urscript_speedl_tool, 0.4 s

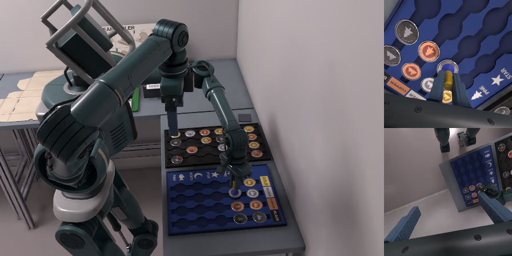R -57 541 760, 0 100 0, 8 0 100, 110. L 119 996 962, 0 100 0, -57 0 82, 15. Base. Camera 1059, -2 61 79, 100 4 0

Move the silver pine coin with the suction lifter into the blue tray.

speedl(in_tool([0.000, 0.000, 0.000, 0.00, 0.00, 0.00]), a=5) # right
rq_move(0) # right
speedl(in_tool([-0.001, 0.001, 0.030, 0.00, 0.00, 0.00]), a=5) # left
rq_move(255) # left
set_base([0.000, 0.000, 0.000])
